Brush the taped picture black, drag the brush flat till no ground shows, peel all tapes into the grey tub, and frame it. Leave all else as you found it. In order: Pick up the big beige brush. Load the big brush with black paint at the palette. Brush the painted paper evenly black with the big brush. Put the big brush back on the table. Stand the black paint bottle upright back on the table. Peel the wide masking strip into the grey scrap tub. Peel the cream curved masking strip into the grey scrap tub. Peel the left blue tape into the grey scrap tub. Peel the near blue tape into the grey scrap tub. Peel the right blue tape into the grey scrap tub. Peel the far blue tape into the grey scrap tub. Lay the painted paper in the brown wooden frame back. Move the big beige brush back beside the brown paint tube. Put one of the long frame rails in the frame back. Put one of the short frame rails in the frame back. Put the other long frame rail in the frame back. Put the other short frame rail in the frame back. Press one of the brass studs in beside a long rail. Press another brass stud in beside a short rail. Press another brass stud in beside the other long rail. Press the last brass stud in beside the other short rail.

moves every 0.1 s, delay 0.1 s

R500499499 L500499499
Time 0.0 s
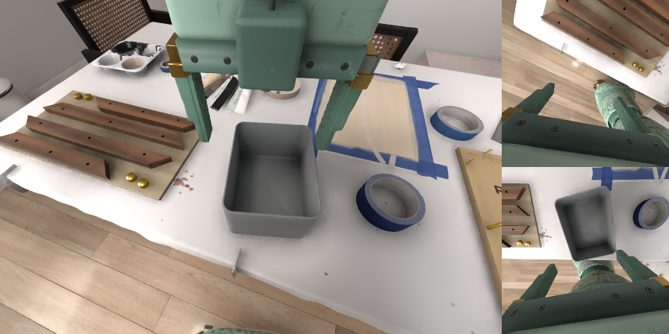C556 R502536291500600500599500490110e574488285 L397537293501600500600499490110e374486225 E505555

R500498499 L500498499
R500494499e500494497 L500494499e503490497
R500489498501500500500e500487494 L500488498501500500500e506480496
R500484497e500482491 L500483497e506474495
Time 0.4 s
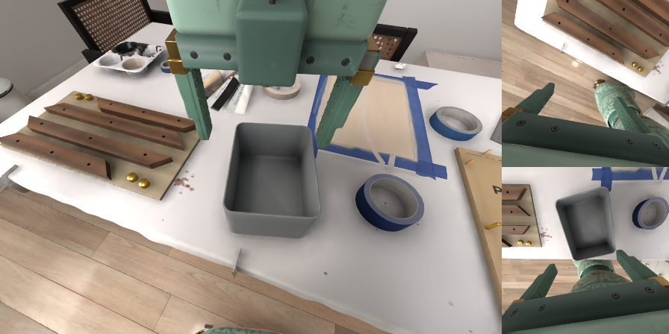C556 R503536291500600501599500490110e574488285 L397536293501600500600499490110e375486225 E505555

R500480498e499479490 L500480498e506471497
R500476499e499476489 L500477499e507469497
R500474499e499475488 L500474499e507470497
R500477499e499478490 L500477499e504474498
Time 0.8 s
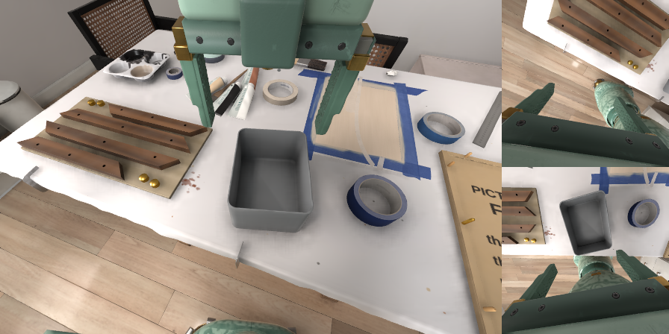C556 R503535296500600501599500490110e574488286 L398536298501600501600499490110e379482228 E505555

R500480499e499480491 L500480499e502476498
R500480500e499479491 L500481500e501477498
R500479499e499479491 L500479499e502476499
R500480499e499480491 L500480499e501477499
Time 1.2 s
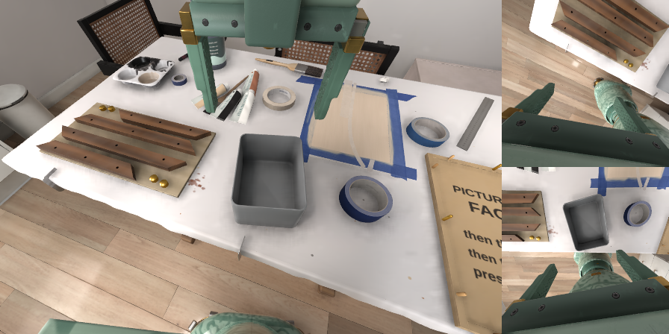C556 R503535301500600501599500490110e574486286 L398535304501600501600499490110e381478233 E505555

R500480500e498479491 L500480499e501478499
R500480500e498480492 L500480500e501478499
R500481499e499480492 L500481500e501478499
R500480500e499480492 L500480500e501478499
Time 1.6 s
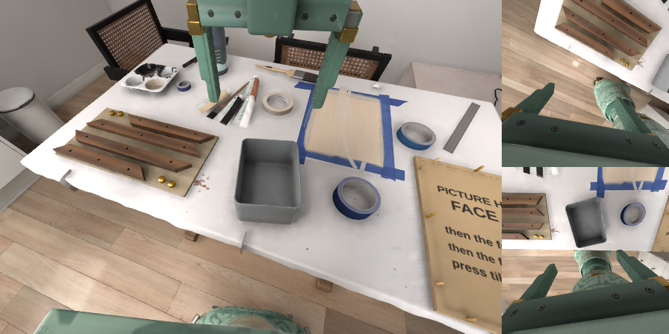C556 R504535306500600501599500490110e574486288 L399536309501600501600499490110e382477238 E505555

R500480500e498480492 L500480500e501478499
R500480500e498479492 L500480499e501478499
R500480500e498479492 L500480499e501478499
R500480500e498480493 L500480500e501478500
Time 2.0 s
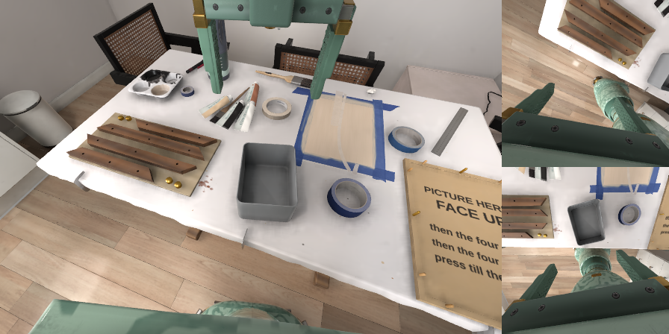C556 R504536311500600501599500490110e573486289 L399536313501600501600499490110e383476243 E505555

R500480500e498480493 L500480500e501478500
R500480500e498480493 L500480500e501479500
R500481499e498481494 L500481500e501480500
R500482500e499481494 L500482500e501480500
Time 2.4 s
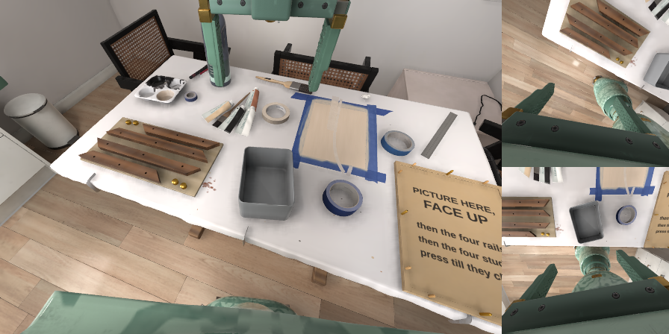C556 R505536315500600501599500490110e573487290 L399537317501600501600499490110e384477247 E505555

R500481500e498480494 L500481500e501479501
R500480500e498480494 L500480500e501479501
R500483500e499481495 L500482500500500500500e500480502
R500488500e499484497 L501487500e499483502
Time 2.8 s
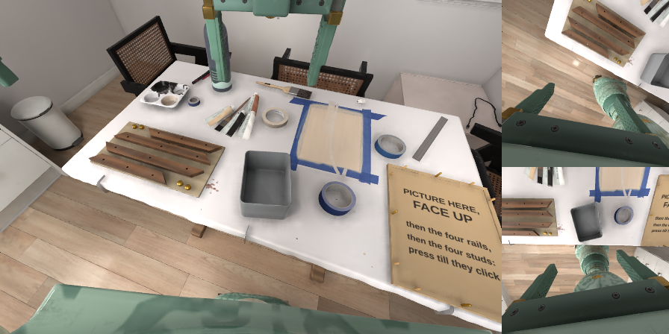C556 R505538320500600501599500490110e572487292 L400538322501600500600499490110e385476252 E505555

R501492501e500490498 L501493501e500489502
R501497501499500500500e500497499
L500499500500500500500
hold
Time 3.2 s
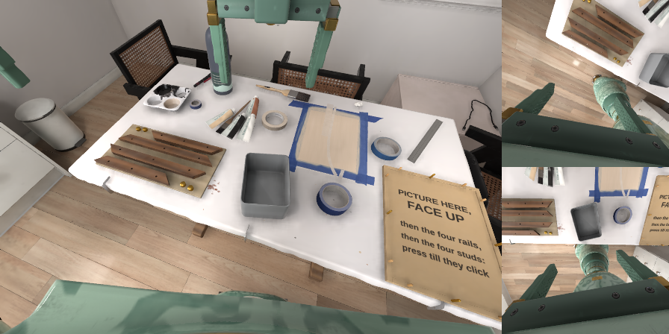C556 R505539321501600500599499490110e572488292 L400540324501600500600499490110e385476253 E505555

hold
hold
hold
R500499500 B501500502
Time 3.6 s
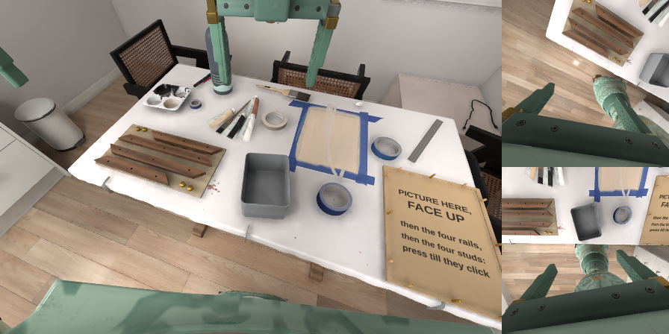C556 R505539321501600500599499490110e571488292 L400539323501600500600499490110e385476253 E505555

B503501504
B506503507
B508504510
B510504514
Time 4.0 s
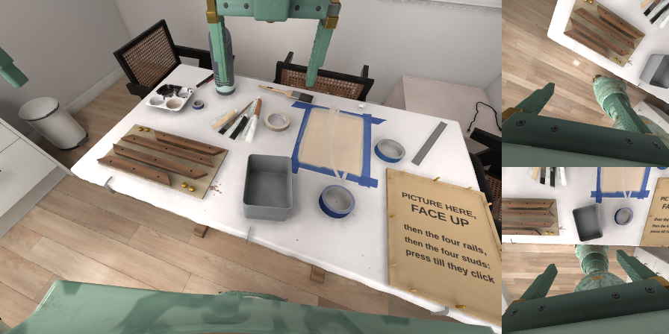C556 R505539321500600500599500490110e572488292 L400539323501600500600499490110e385476253 E505555

B512505517
B514506519
B516507521
B518508524
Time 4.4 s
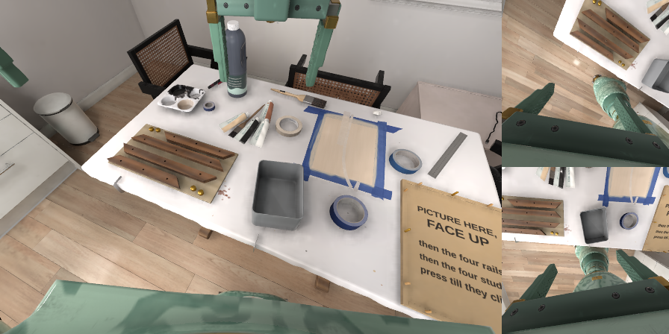C556 R505539321501600500599500490110e571488292 L400539323501600500600499490110e385476253 E505555

B519509526
B521510528
B523510530
B524511532
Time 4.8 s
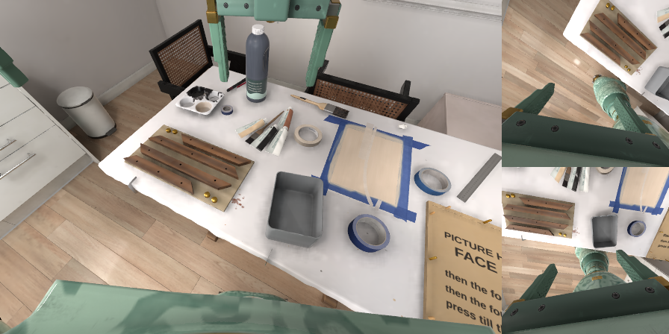C556 R505539321501600500599499490110e573488290 L400539323501600500600499490110e386476253 E505555

B525512534
B526512536
B526512537
B527512537
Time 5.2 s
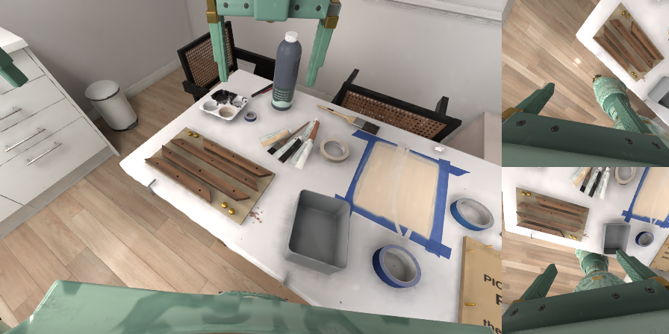C556 R505539321501600500599499490110e573488290 L400539323501600500600499490110e386476253 E505555

B528513537
B528513538
B528513538
B528513538
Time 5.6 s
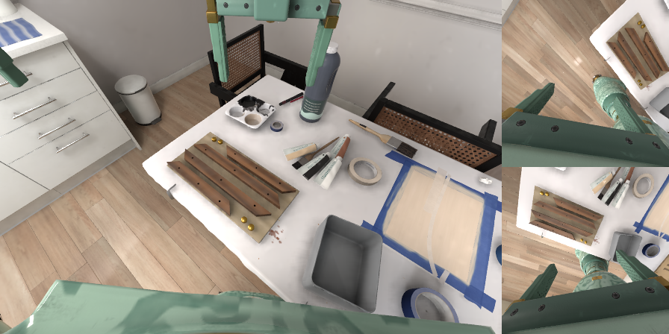C556 R505539321501600500599499490110e573488289 L400539323501600500600499490110e386476253 E505555

B528513538
B528513538
B527513536
B526512535
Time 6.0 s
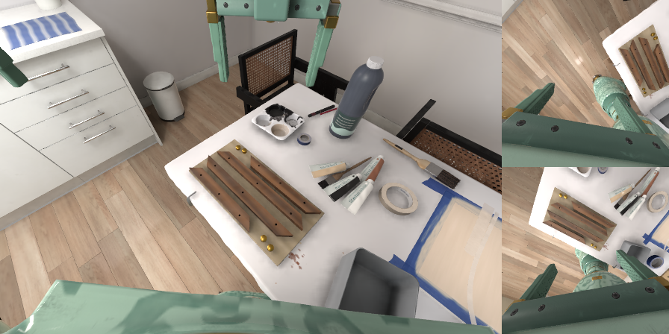C556 R505539321501600500599499490110e573488289 L400539323501600500600499490110e386476253 E505555

B525511534
B524511533
B523510531
B521510528
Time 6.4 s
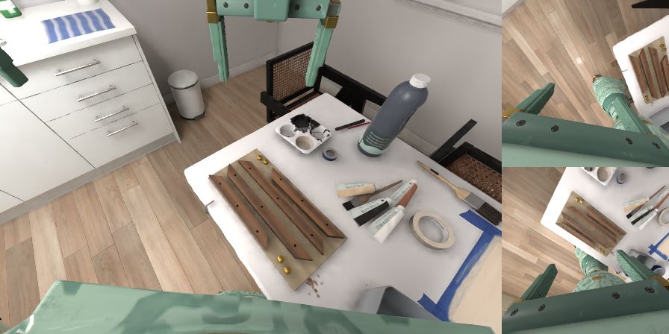C556 R505539321501600500599499490110e573488290 L400539323501600500600499490110e386476253 E505555

B519509526
B518508524
B516507522
B514506520
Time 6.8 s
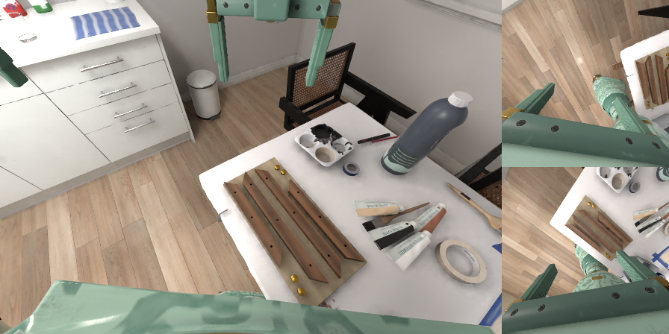C556 R505539321501600500599499490110e572488291 L400539323501600500600499490110e386476253 E505555

B513505517
L500499499 B511505514
B508504511
B506503508
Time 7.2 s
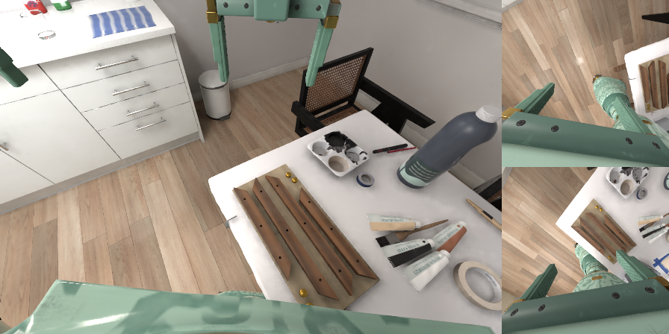C556 R505539321501600500599499490110e572488291 L400539323501600500600499490110e385476253 E505555

B504501505
hold
hold
hold
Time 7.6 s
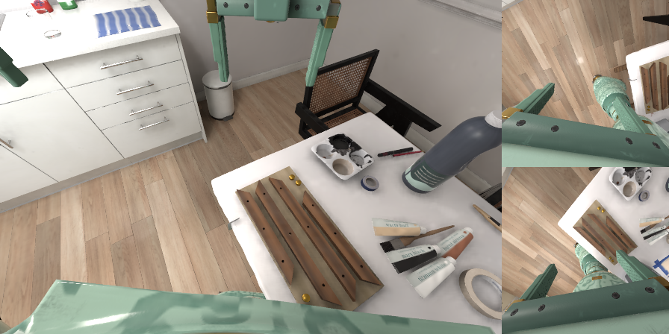C556 R505539321501600500599499490110e571488292 L400539323501600500600499490110e385476253 E505555

hold
hold
hold
hold
E493499
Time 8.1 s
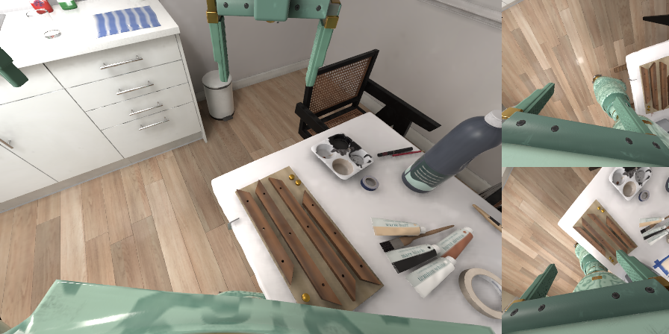C556 R505539321501600500599499490110e571488292 L400539323501600500600499490110e385476253 E505555

E472496
E442491
E409486
E382482
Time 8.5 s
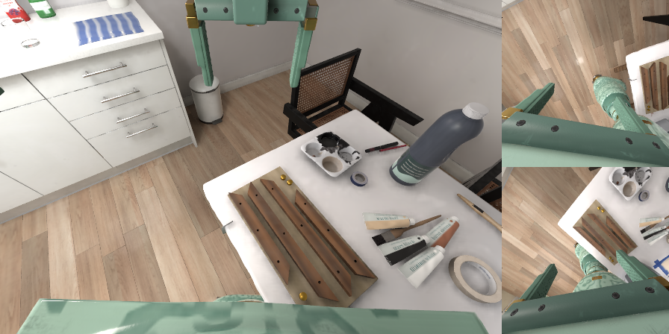C555 R497539321501600500600499500110e565488299 L391540313501600500600499501110e384477241 E499555

E363479
E356478
E360479
E377482
